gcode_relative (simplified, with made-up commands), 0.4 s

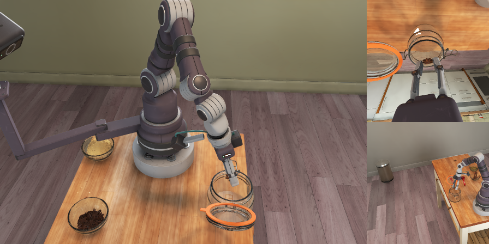R 229 82 129, 4 27 -96, -99 16 0, 25. Camera 637 -172 647, -73 27 -62, 35 94 -2

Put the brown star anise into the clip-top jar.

G91 G1 X2.2 Y8.8 Z-55.2 A-3.8 B0.5 C0.0 S22.9
